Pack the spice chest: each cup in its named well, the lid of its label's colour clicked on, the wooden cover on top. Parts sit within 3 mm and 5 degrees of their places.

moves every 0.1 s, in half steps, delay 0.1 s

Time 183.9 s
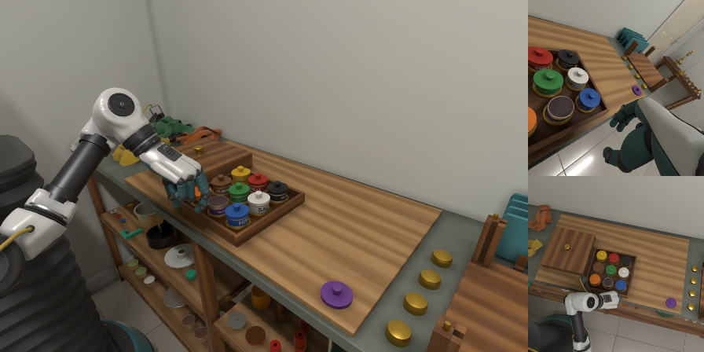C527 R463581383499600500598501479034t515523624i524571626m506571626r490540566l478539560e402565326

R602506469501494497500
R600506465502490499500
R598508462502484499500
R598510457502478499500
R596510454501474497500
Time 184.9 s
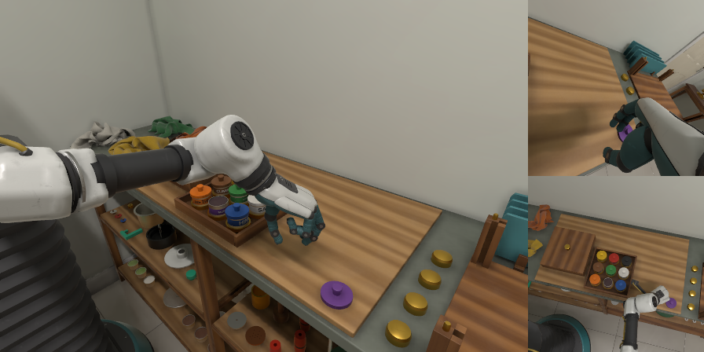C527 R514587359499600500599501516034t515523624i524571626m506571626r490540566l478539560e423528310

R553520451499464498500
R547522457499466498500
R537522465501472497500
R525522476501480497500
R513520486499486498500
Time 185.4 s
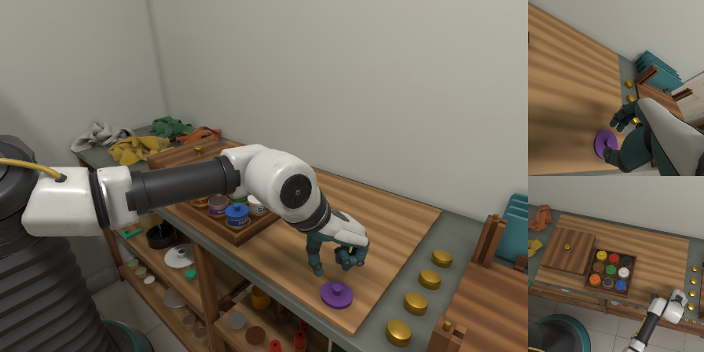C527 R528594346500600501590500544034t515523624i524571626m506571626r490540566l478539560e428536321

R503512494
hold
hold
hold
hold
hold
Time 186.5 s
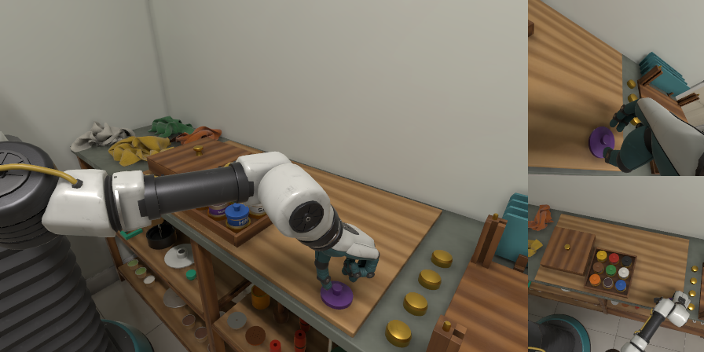C527 R529596345500600500588500547034t515523624i524571626m506571626r490540566l478539560e428537323

R496524500
R495526503t500505500i500494500m500494500
R497518502t500504500i500494500m500494500
R496510500t500504500i500494500m500494500
R496504500t500504500i500494500m500494500
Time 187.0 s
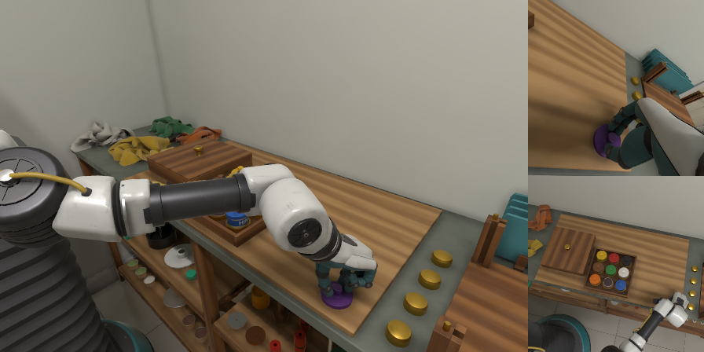C527 R529602345500600500588500547017t515529624i524562626m506562626r490540566l478539560e429541327

R496498500t500504500i500494500m500494500
Rt500505500i500494500m500494500
Rt500501500m500494500
Rt500504499i499496499m500498499
Rt500510497i499495498m500497498r500500499l501500499
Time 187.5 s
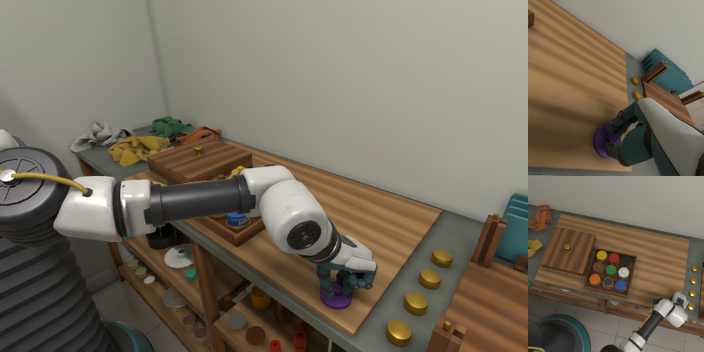C527 R529602345500600500588500547012t515529625i524557626m506555626r490540566l478539560e429541327

Rt501517495i498493497m500496497r500500497l501500497
Rt502518495i498492497m500494497
Rr500500497l501500497
R496494500t502516495m500493497r500500497l501500497
R495480503
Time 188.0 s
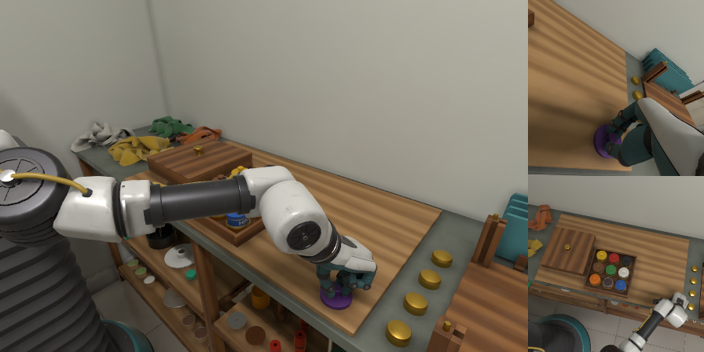C527 R529602345500600500588500547010t515532625i524557626m507556626r490540561l479539555e429540327

R494460506m499493496r500500497l500500498
R490438515r500501497l500500498
R484426528
R473428553r500501498l500501498
R461440573
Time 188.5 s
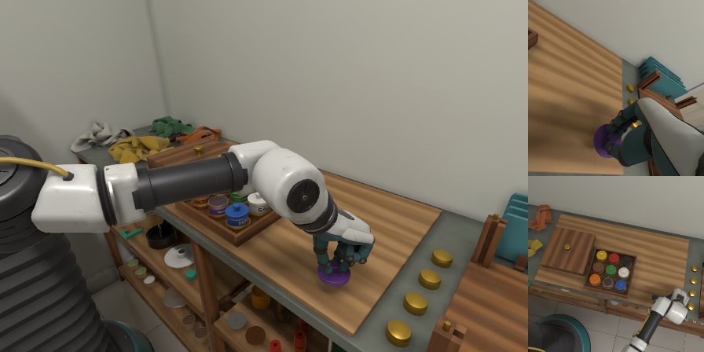C527 R525586354500600500588500547009t515532625i524557626m506556625r490541558l479540552e427533318

R452458585
R447470588m500494497r500501499l500501499
R443482589
R439490586
R433494585t503515495r499501499l500501500
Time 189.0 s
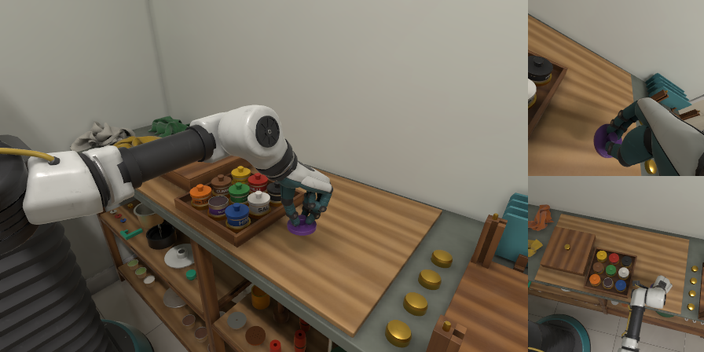C527 R511581377500600500588500547009t515532625i524557626m506556625r490542557l478541551e425535316

R430496582
R428498579
R423498575
R418498570
R418498566
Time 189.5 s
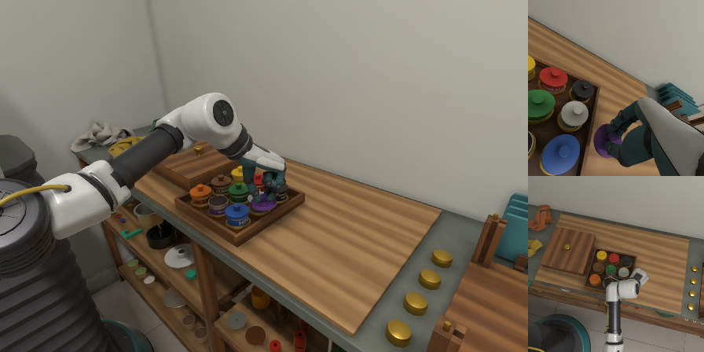C527 R493581395500600500588500547009t515532624i524557626m506556625r490542556l478542551e418552325

R414498563
R413500557
R421502548
R434502538
R452504528
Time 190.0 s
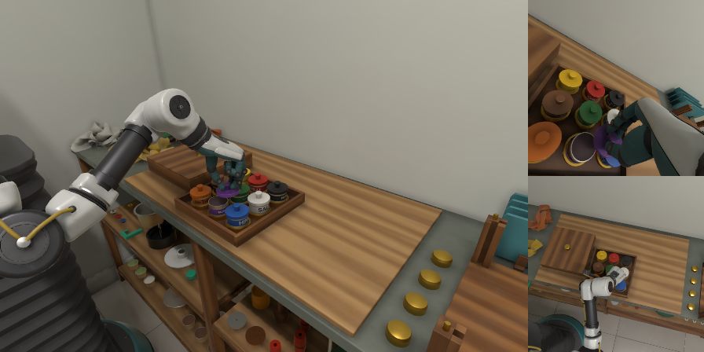C527 R471582410500600500588499547009t515532624i524557626m506556625r490542556l478542551e405571343

R470506515
R485504506
hold
hold
hold
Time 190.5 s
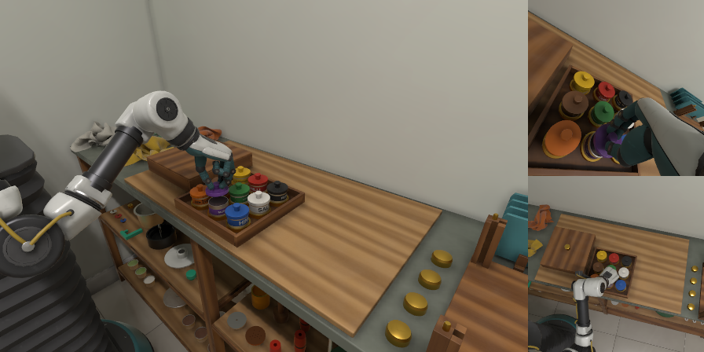C527 R469583411500600500588500547009t515532624i524557626m506556625r490542556l478542551e401574347

hold
R499498503
hold
R499498503
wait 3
R496506500
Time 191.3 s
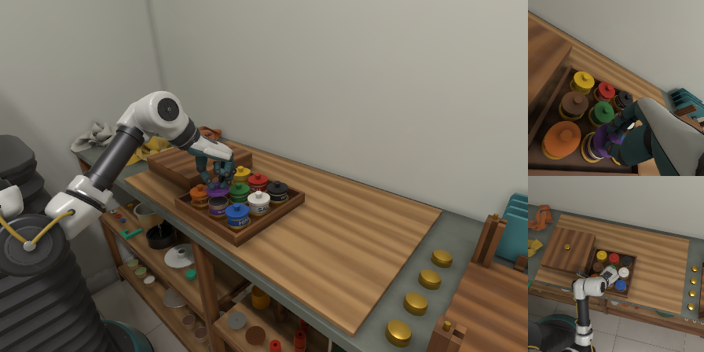C527 R469583411500600500588500547009t515532624i524557626m506556625r490542556l478542551e401574348

R495516499
R496520498
R497520499
R497518499
R498514501t502515495i498491496
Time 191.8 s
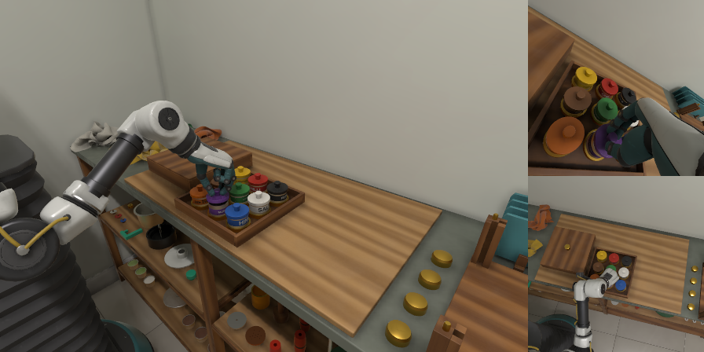C527 R468589410500600500588500547009t515532624i524557626m506556625r490542556l478542551e398575346

R498512501
R498514501
R498516501
R498520501
R497526499
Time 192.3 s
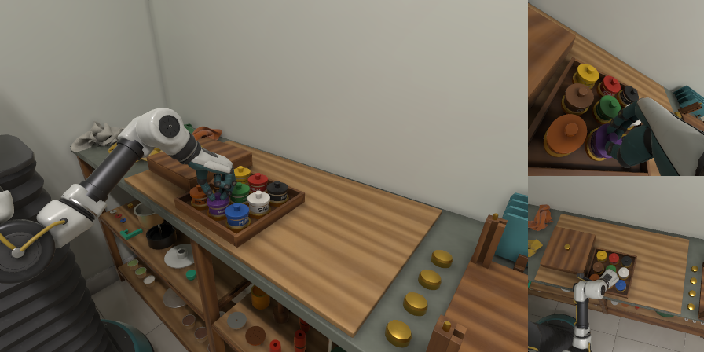C527 R469591411501600501588499547010t515532624i524556625m506556625r490542556l478542551e396576346

R497532499
R498532501
R498530501
R498518501
R498504501
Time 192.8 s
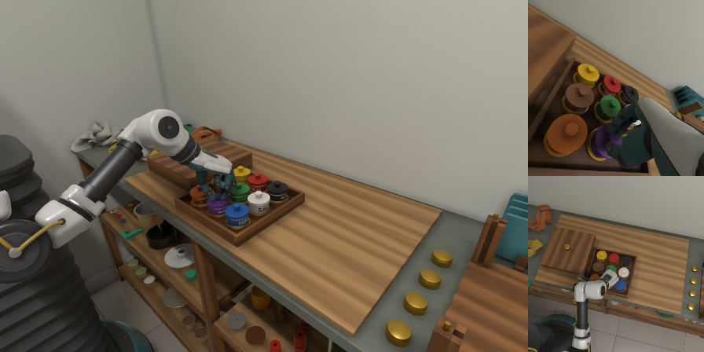C527 R469591411501600501588499547010t515532624i524556625m506556625r490542556l478542551e396575346

R497494499
R496486500
R497484502
R497488502
hold
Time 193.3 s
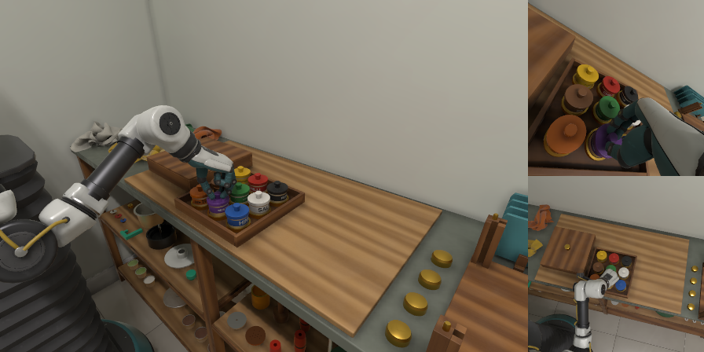C527 R468590411500600500588500547009t515532624i524557625m506556625r490542556l478542551e397575346

hold
R498500501t501513497i498493498
R498506501t500505499i499497499m500498499
R498506501t500499500i500501500m500501500
Rt500497500i500503500m500503500
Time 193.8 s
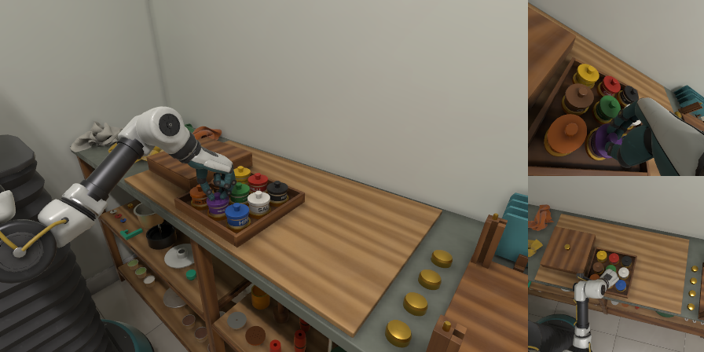C527 R468591411500600500588500547011t515531624i524557626m506556625r490542556l478542551e396576346

R498496501t500496500i500505500m500505500
R498492501t500486500i501513500m500518500r500500503l501498502
R498476501500498500500t500484500i500519500m500521500r500499504l500499502
R497460506500496500500t500489500i500516500r501497504l501498505
R491450524500488500500m500507500r500499505l500500504
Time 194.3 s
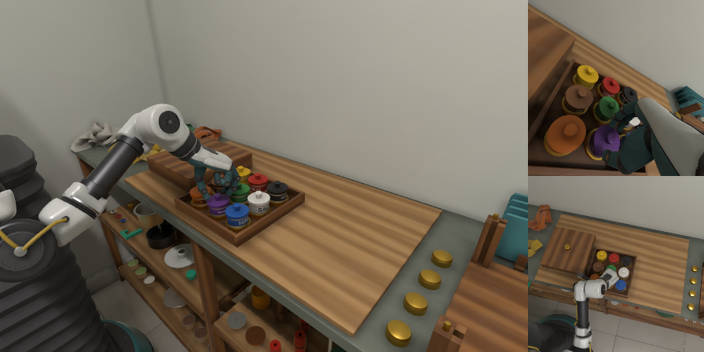C527 R468585411500600500587500549049t515515625i524578626m506579625r490540560l478540555e399575346

R483452542500478500500r500499505l500499503
R476462558500470500500r500500504l500500502
R474472566500466500500
R474482571500464500500r500500502l501500502
R474488571500464500500
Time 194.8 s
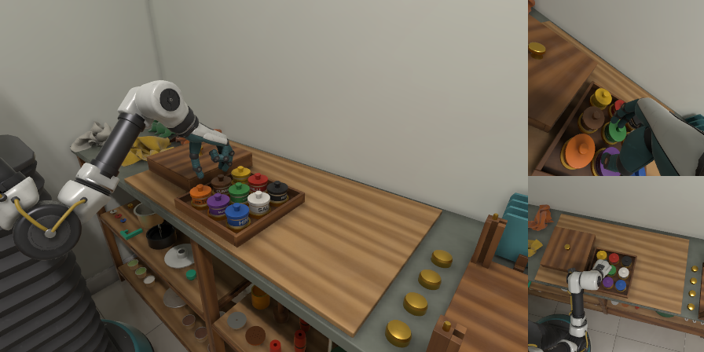C527 R463578428500600500569500572050t515514625i524579626m506579625r490540566l479540558e399576364

R473492569500464500500
R473492569500464500500l500500501
R472494567500464500500
R472496567500464500500
R475498568500464500500
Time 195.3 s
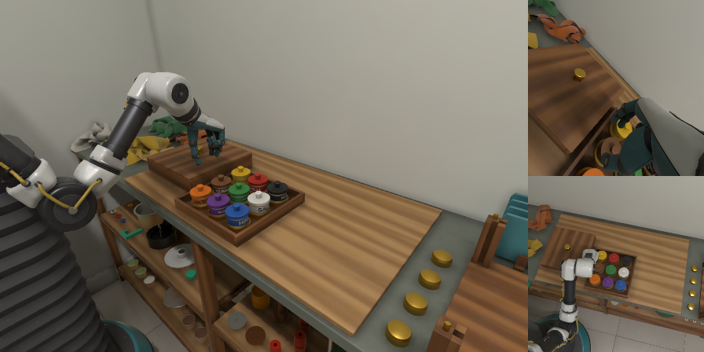C527 R456577446500600499542501591050t515514625i524579626m506579625r490540566l478539559e396574383

R475496568500464500500
R473496569502462499500
R473498569502462499500
R472498567500464500500
R472498567500464500500
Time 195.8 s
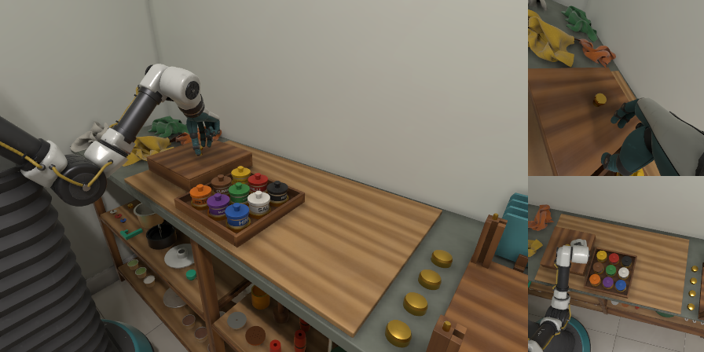C527 R449578464500600499509501600050t515514625i524579626m506579625r490540566l478539559e395568399

R473500569502464499500
R474504566502466499500
R476506558501470502500
R479506547500474500500
R484508532500482500500
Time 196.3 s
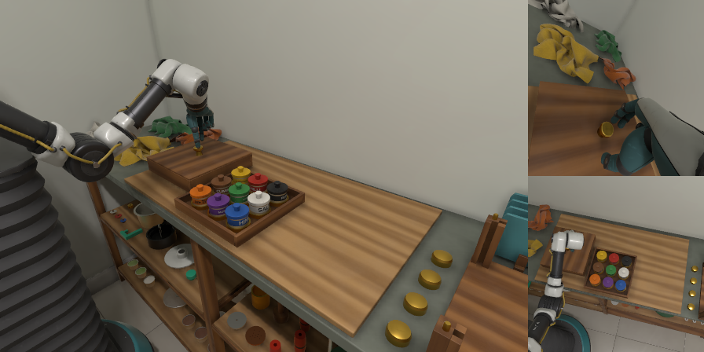C527 R444580479500600499482501598050t515514625i524579626m506579625r490540566l478539559e395560410

R489510520502490499500
R495506507502496499500
R497500502
R498496501500500500500
hold
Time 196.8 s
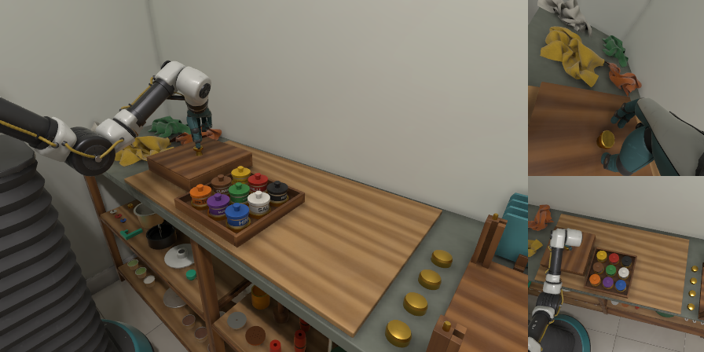C527 R443582482500600500477500597050t515514625i524579626m506579625r490540566l478539559e395559411

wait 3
R498498497
hold
hold
R497496499
hold
hold
R497510499t500505500i500495500m500495500
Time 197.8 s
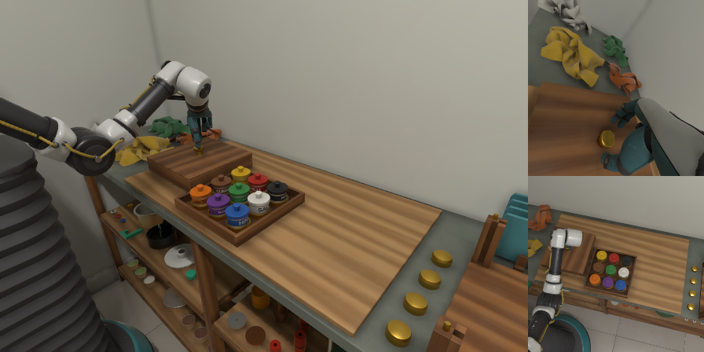C527 R443582481500600500477500597050t515514625i524579626m506579625r490540566l478539559e395559411

R497522499
R497528499t500505500i500494500m500495500
R497524499t500505500i500494500m500495500
R497518499t500504500i500494500m500495500
R497508499t500505500i500494500m500495500
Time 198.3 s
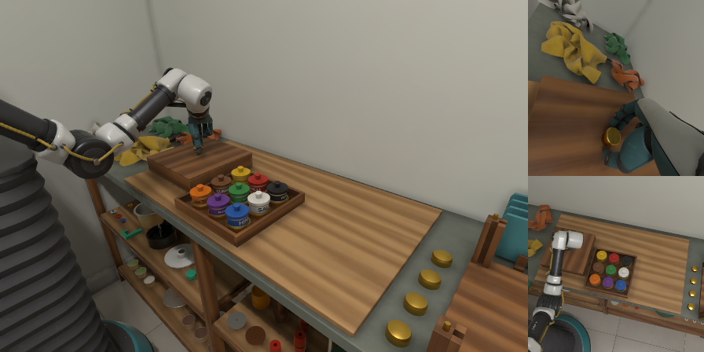C527 R443588481500600500477500597036t515521625i524571626m506572625r490540566l478539559e394561410

Rt500505500i500494500m500495500
R498498501t500505500i500494500m500495500
Rt500505500i499494500m500495500
Rt500505500i499499500m500495500
R497496499t500505500m500495500
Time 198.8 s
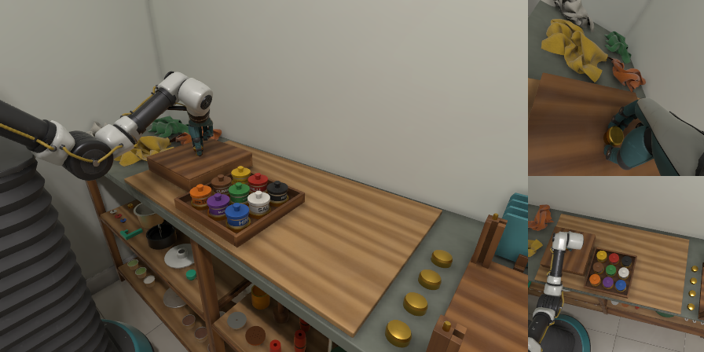C527 R443589481500600500477500597022t515527625i524564626m506564625r490540566l478539559e394561410

Rt500500499i500500499m500495500
Rm500497500
Rt501506499i500494499m500499499r500500499
Rt501511498i499494499m500498498r500500497l500500497
Rl501500497
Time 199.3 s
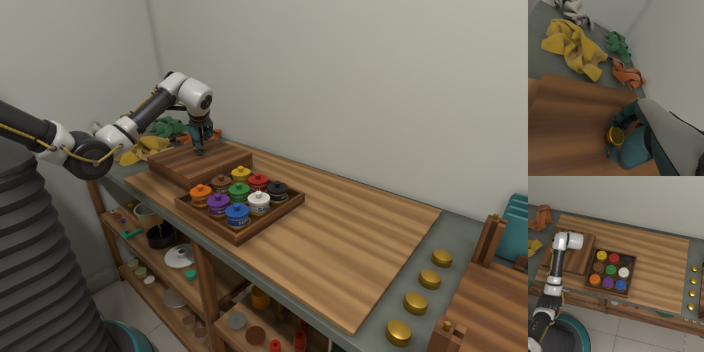C527 R443589481500600500477500597018t515529625i524563626m506561625r490540565l478539559e394561410

Rr500500497
Rt501508498r500500497l501501498
Rl500500498
R497492502r500500497l500500498
Rr500500497l500500498
hold
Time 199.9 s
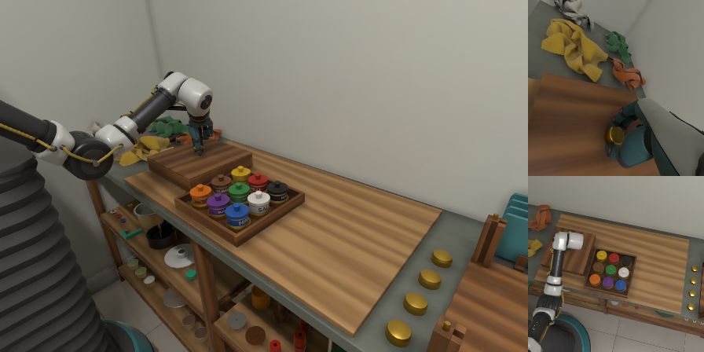C527 R443589481500600500477500597018t515530624i524564626m506561625r490540560l479540554e394561410

hold
R497476499r500501499l500501499
R497456499
R500432496
R503416489i499494498r500501499
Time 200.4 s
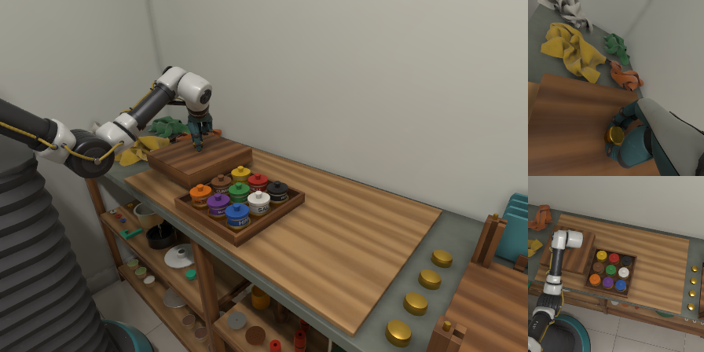C527 R444580481500600500477500597018t515530624i524564626m506561625r490541558l478541553e395560411

R514408476
R525412460
R537442437
R547470422
R552488414
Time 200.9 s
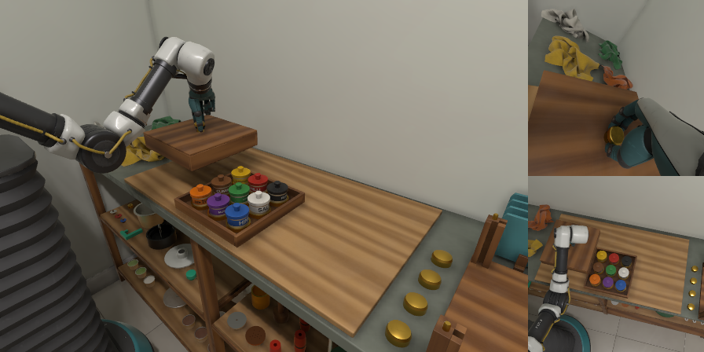C527 R453565466500600500477500597017t515530624i524563625m506561625r490541558l478541553e406557405

R554492413
R554494413
R554494413
R552494414
R552494414
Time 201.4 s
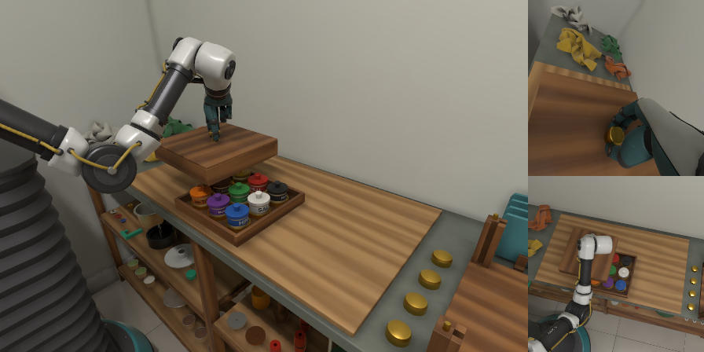C527 R467565445500600500477500597017t515530624i524563625m506561625r490541558l478541553e421557381

R552496414
R551498417
R542508429
R532518447
R517522469
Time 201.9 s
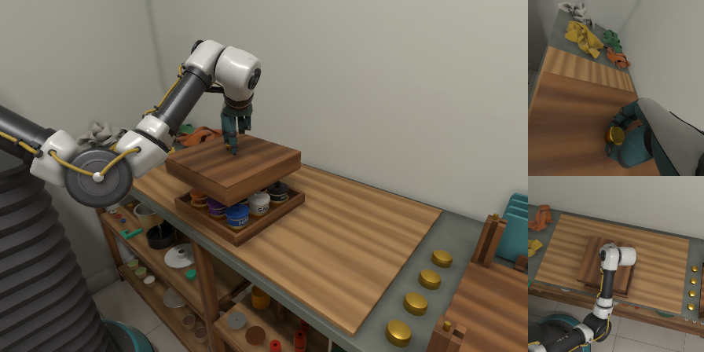C527 R480568425500600500477500597017t515530624i524563625m506561625r490541558l478541553e429552361

R506520487
R498508497
R497498499
hold
hold
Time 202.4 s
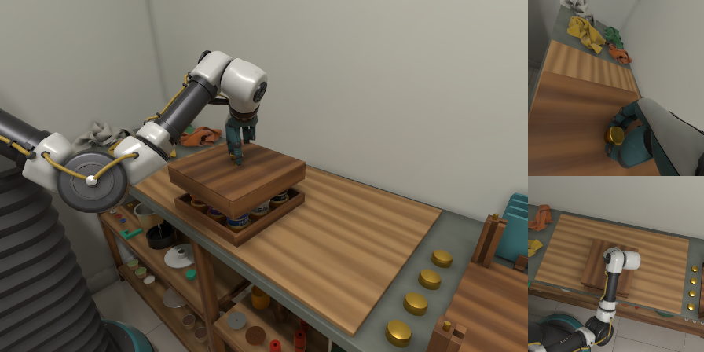C527 R481572423500600500477500597017t515530624i524563625m506561625r490541558l478541553e429553359

R496508500503500498500
R494522501507500496500
R495528503507500496500
R496526505505500497500
R498520504
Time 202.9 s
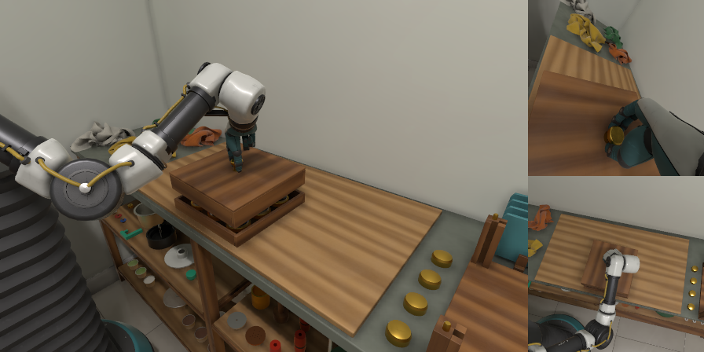C527 R481579424502600504477496597017t515530624i524563625m506561625r490541558l478541553e426555356

R497512502
R497504499
R496500498498500501500
R497496490
R497494488
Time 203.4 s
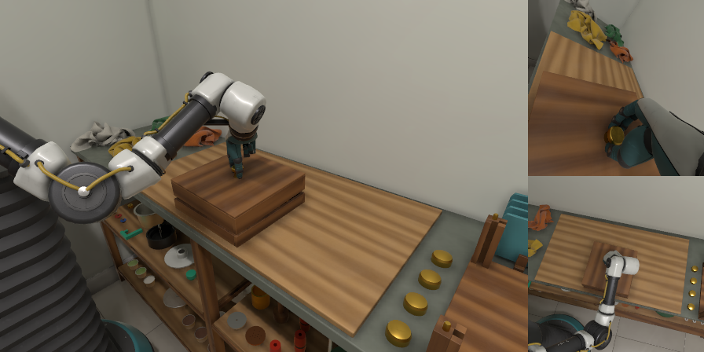C527 R481581424502600504477497597017t515530624i524563625m506561625r490541558l478541553e426556356

R498494485
R497494488
R497496495498500501500
R497500499495500503500
R497502506
